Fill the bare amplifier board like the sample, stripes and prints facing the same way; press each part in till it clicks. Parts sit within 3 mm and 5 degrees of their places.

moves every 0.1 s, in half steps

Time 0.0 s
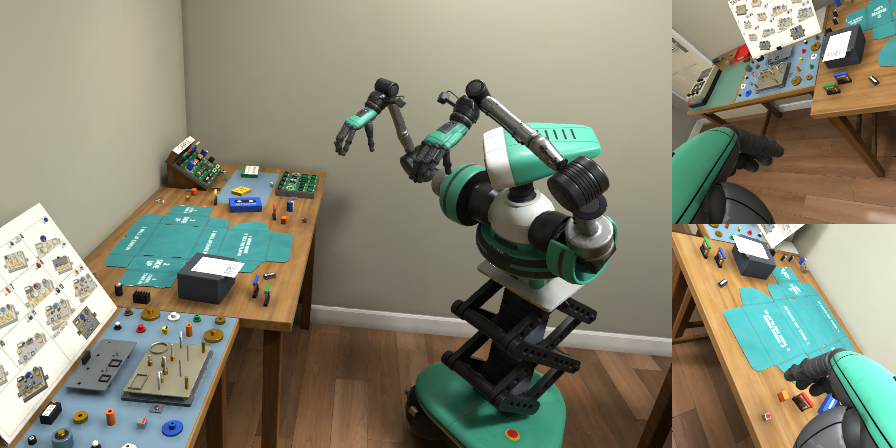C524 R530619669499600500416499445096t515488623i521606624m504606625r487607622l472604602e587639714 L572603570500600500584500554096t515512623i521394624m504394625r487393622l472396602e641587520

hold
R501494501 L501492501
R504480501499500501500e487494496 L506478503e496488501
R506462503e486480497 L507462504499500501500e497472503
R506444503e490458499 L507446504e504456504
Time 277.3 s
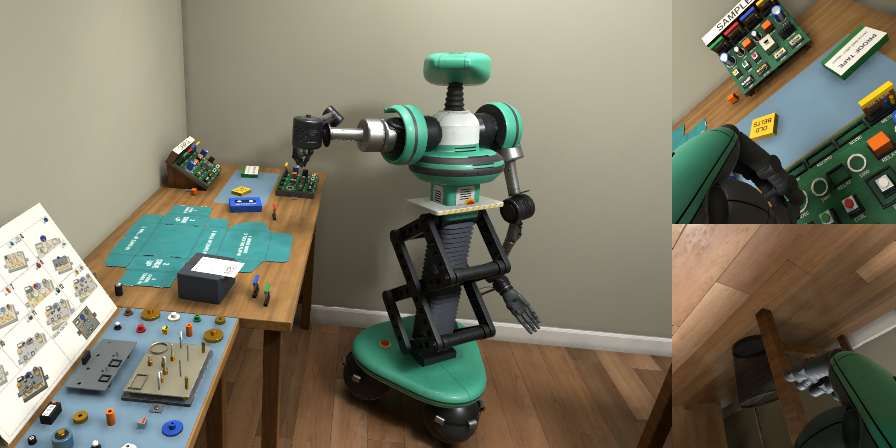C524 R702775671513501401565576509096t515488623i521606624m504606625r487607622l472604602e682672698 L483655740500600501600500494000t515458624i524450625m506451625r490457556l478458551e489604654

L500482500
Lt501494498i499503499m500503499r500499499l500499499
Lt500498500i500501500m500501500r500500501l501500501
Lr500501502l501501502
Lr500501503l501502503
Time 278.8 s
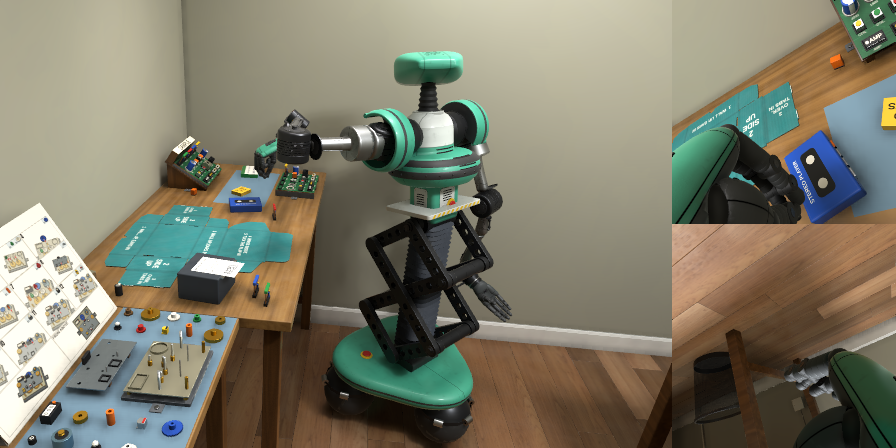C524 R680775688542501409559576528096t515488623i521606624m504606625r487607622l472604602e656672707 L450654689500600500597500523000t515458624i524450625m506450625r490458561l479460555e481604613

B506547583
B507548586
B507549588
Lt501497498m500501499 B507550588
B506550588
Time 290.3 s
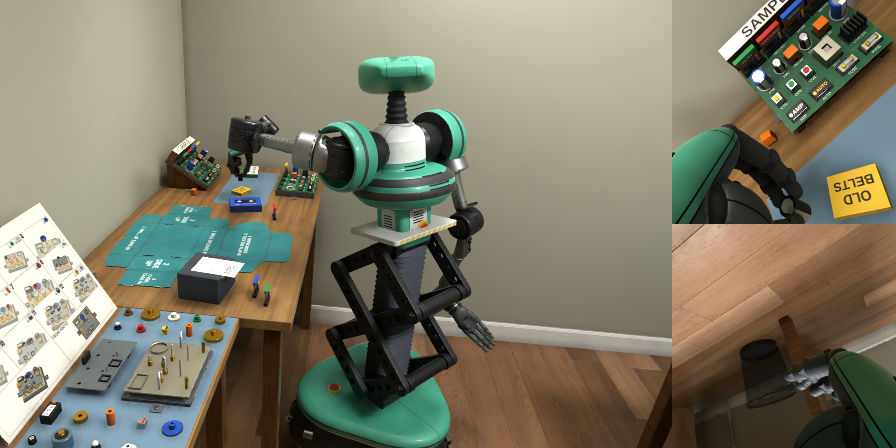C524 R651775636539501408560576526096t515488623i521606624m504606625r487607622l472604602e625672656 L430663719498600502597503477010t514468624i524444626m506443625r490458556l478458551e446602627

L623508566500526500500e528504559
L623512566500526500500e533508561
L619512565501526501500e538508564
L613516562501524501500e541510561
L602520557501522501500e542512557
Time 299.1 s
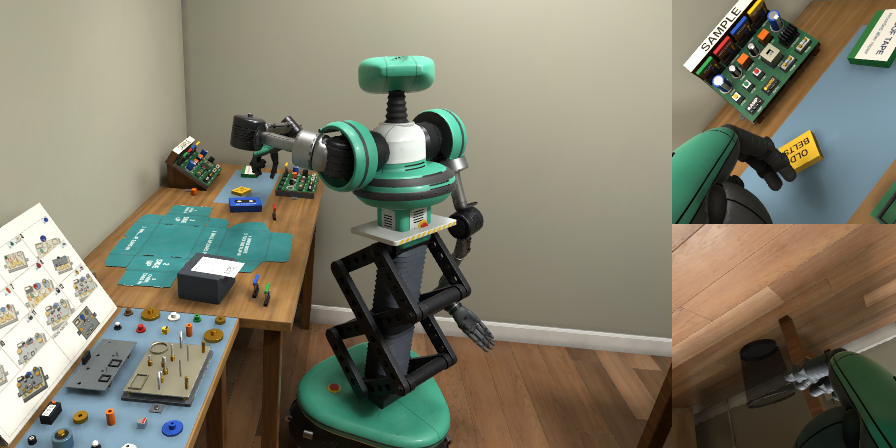C524 R651775636539501408560576526096t515488623i521606624m504606625r487607622l472604602e625672656 L448663717499600499593501464040t515481624i524426626m506425625r490460566l478460558e447601629

L405502397496476501500e469498409
L405498397496476501500l501500501e476496408
L408500394497474503500e482498408
L411500391497474503500e487502408
L412500390497474503500l500501501e493504408
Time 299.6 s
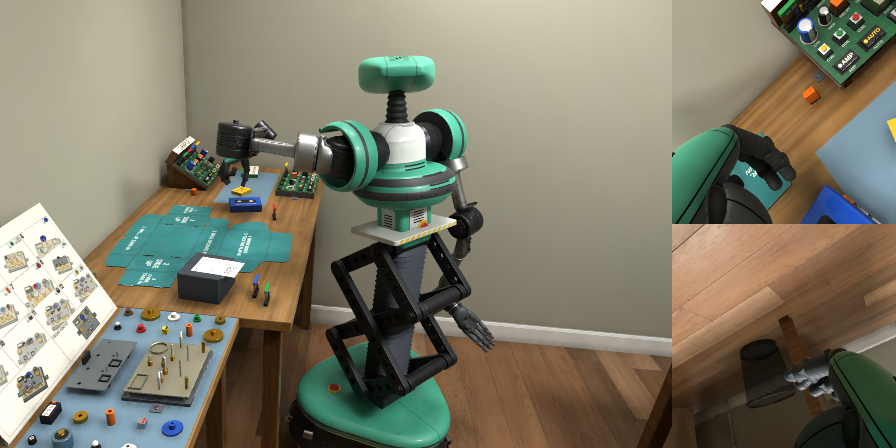C524 R651775636539501408560576526096t515488623i521606624m504606625r487607622l472604602e625672656 L425663691498600497599502484041t515481624i524425626m506425625r490460566l479460559e441601606

L414500388499476501500e499508408
L417500388499476501500e506508409
L419500388497476503500e510506417
L419498385499474504500e516504419
L424502384499474504500e518510422
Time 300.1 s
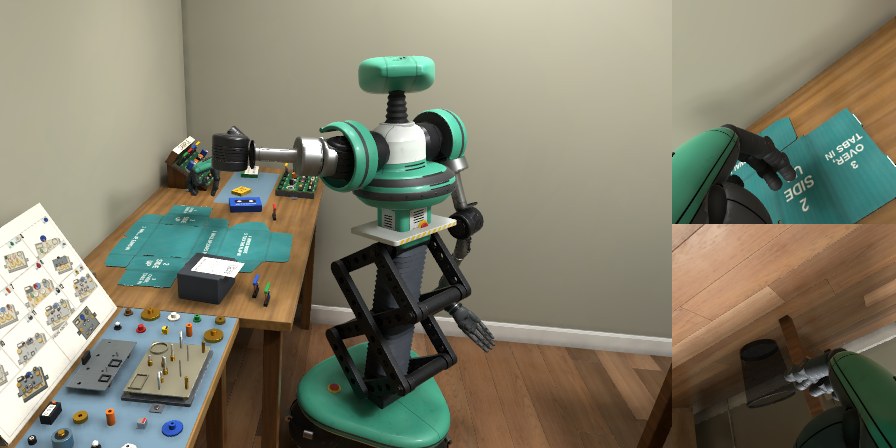C524 R651775636539501408560576526096t515488623i521606624m504606625r487607622l472604602e625672656 L404663662497600496600504506041t515481624i524425626m506425625r490460566l478461560e443603583

L424498381499474504500e523510424
L428500380497476503500e524510431
L429500378497476503500
L432500378499476504500
L434500377499474504500
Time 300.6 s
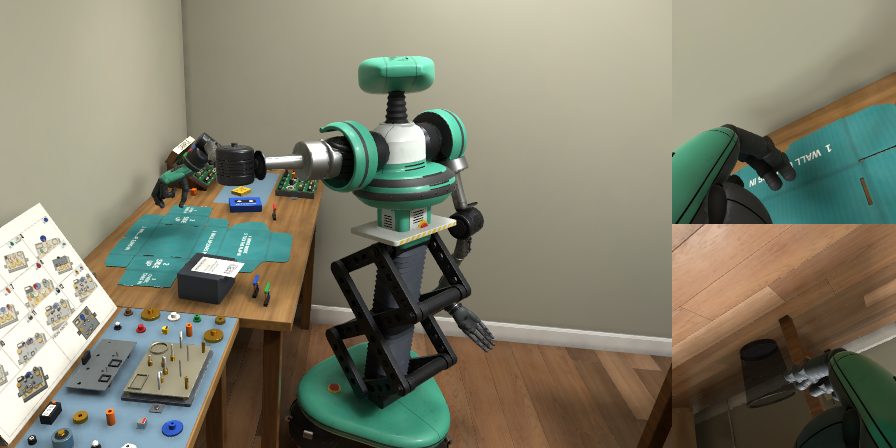C524 R651775636539501408560576526096t515488623i521606624m504606625r487607622l472604602e625672656 L387663635495600494597506525041t515481624i524425626m506425625r490460566l478461560e449606566

L436500377499474504500
L438500376499476504500
L441504373499476504500
L442504371499476504500
L445504371499474504500
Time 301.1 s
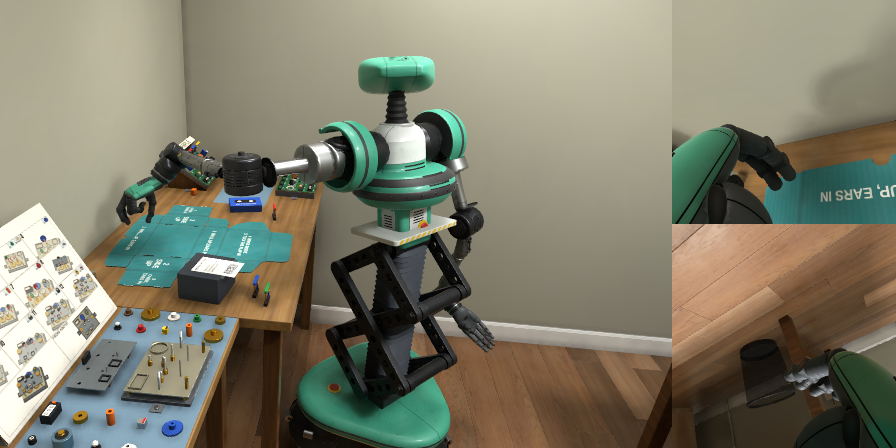C524 R651775636539501408560576526096t515488623i521606624m504606625r487607622l472604602e625672656 L370664600494599492588509546041t515481624i524425626m506425625r490460566l478461560e455608555

L448504371500476506500
L451504371500476506500
L452506370499476504500
L453508368499476504500
L456510368500476506500
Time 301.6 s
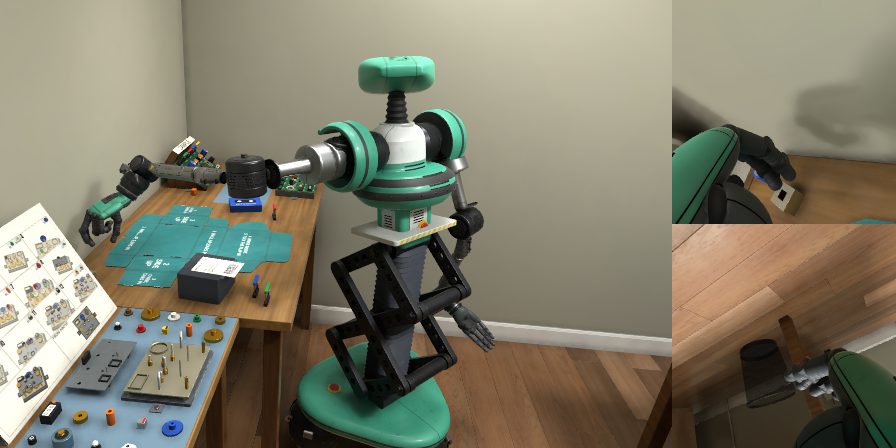C524 R651775636539501408560576526096t515488623i521606624m504606625r487607622l472604602e625672656 L357666568492599491576512564041t515481624i524425626m506425625r490460566l478461560e458608552

L462512374500476506500
L466514387500480506500
L475514412500484503500
L482514439500488503500
L489512469
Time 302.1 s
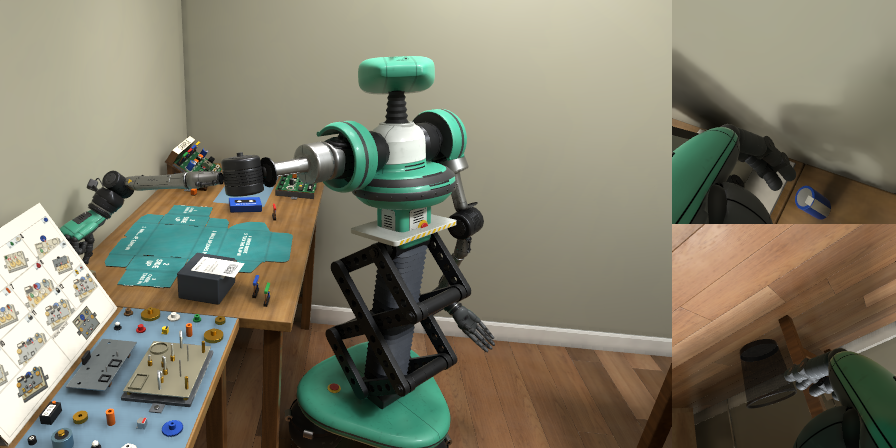C524 R651775636539501408560576526096t515488623i521606624m504606625r487607622l472604602e625672656 L351669545491599490566513574041t515481624i524425626m506425625r490460566l478461560e455608555

L496508487
hold
hold
hold
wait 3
L500498503
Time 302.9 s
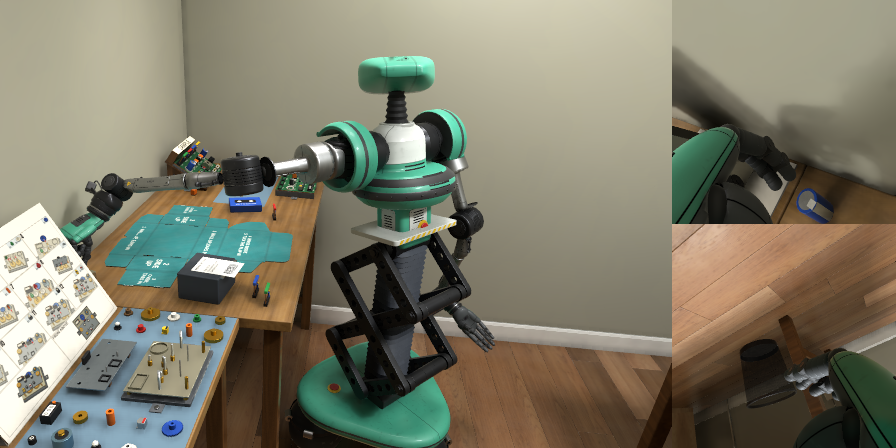C524 R651775636539501408560576526096t515488623i521606624m504606625r487607622l472604602e625672656 L350670544491599490565514574041t515481624i524425626m506425625r490460566l478461560e455608556

hold
hold
hold
L489520492500498500500
L482538484499496499500
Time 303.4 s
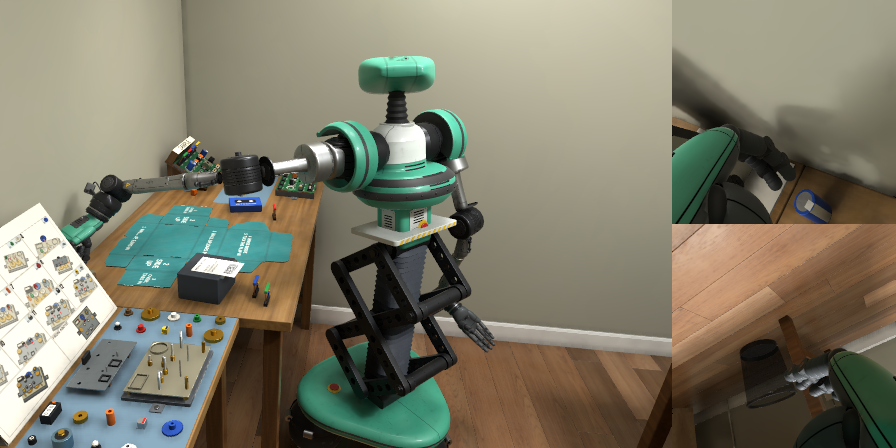C524 R651775636539501408560576526096t515488623i521606624m504606625r487607622l472604602e625672656 L349672543491599490565514575041t515481624i524425626m506425625r490460566l478461560e454609557

L484542487
L493532496499498501500
L499520499
L501510499
L500504500
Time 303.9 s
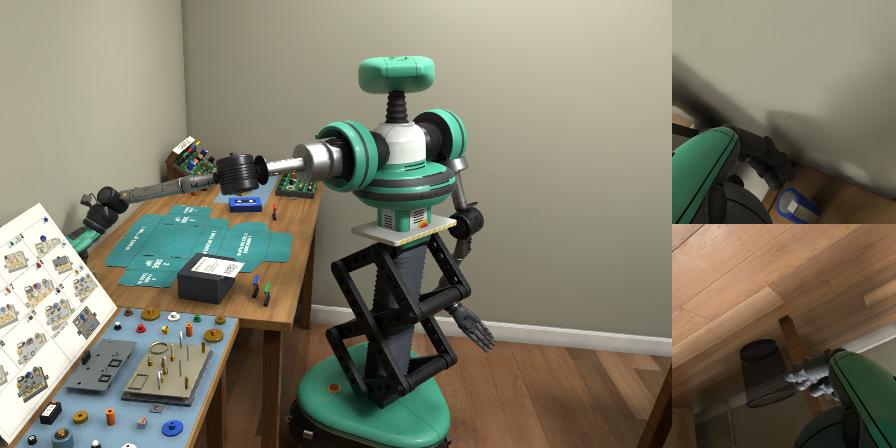C524 R651775636539501408560576526096t515488623i521606624m504606625r487607622l472604602e625672656 L348679542491599489564514576041t515481624i524425626m506425625r490460566l478461560e451611563

hold
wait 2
Lt500497500i500504500m500503500
Lt500495500i500506500m500505500
Lt500495500i500506500
Lt500495500i500506500m500505500
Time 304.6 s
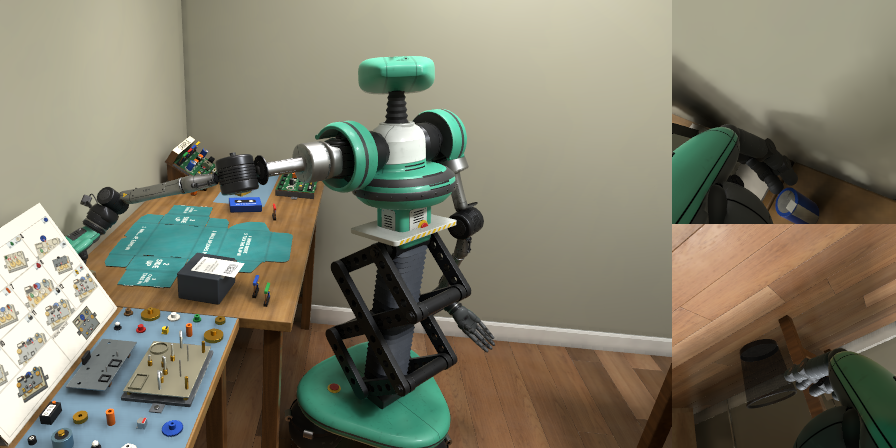C524 R651775636539501408560576526096t515488623i521606624m504606625r487607622l472604602e625672656 L347679542491599489564514576032t515477624i524431626m506430625r490460566l478461560e451611563

Lt500496500i500506500m500505500
Lt500495500i500506500m500505500
Lt500495500i500506500m500505500
Lt500495500i500506500m500505500
Lt500500499i499501500m500505500
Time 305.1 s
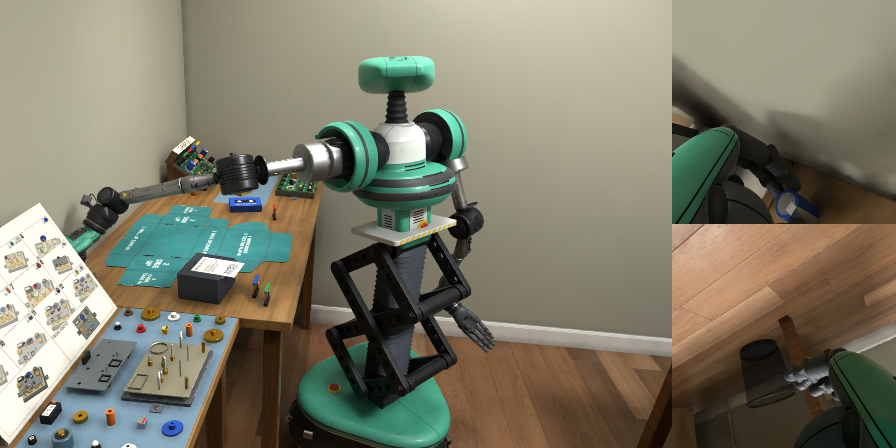C524 R651775636539501408560576526096t515488623i521606624m504606625r487607622l472604602e625672656 L347679542491599489564514576020t515472625i524438626m506436625r490460566l478461560e451611563

Lt501496499i499503499m500501500
Lt501490497i499505498m500502498r500500498l501499498
Lt501487497i499506498m500503498r500500497
L500498500r500500497l501499497
L500490500i499506498r500500497
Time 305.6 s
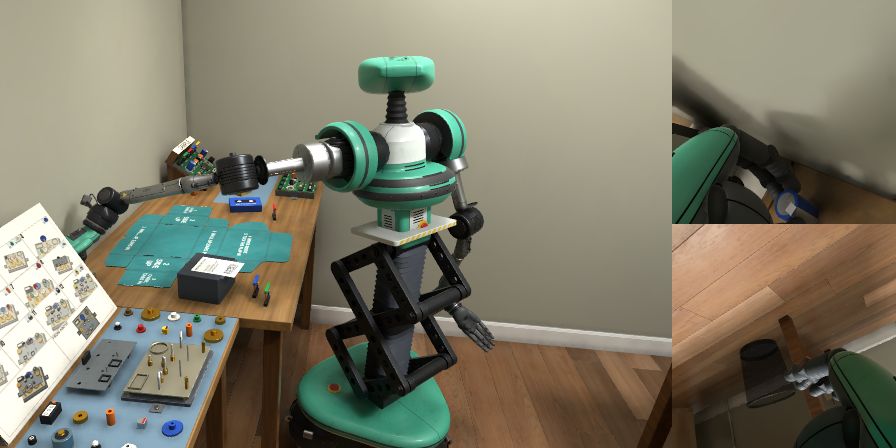C524 R651775636539501408560576526096t515488623i521606624m504606625r487607622l472604602e625672656 L347679542491599489564514576018t515471624i524439626m506437625r490460563l479460557e451611563

L501482501m500504498r500500497l500500498
L506468503i499507498r500500497l500500498
L511460508t501488497r500500497l500500498
L514454511r500499497l500499498
L513456513r500499497l500499498
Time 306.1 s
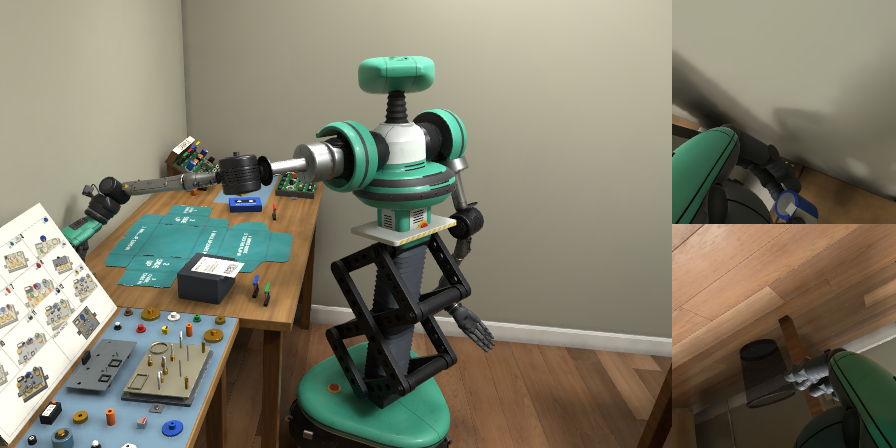C524 R651775636539501408560576526096t515488623i521606624m504606625r487607622l472604602e625672656 L349671543491599489564514576018t514471624i524439626m507437625r490459559l478460554e454609558

L507470507m499505499l500499498
hold
Lt502487497r500499499l500499498
hold
hold
Lt502488497r500499499
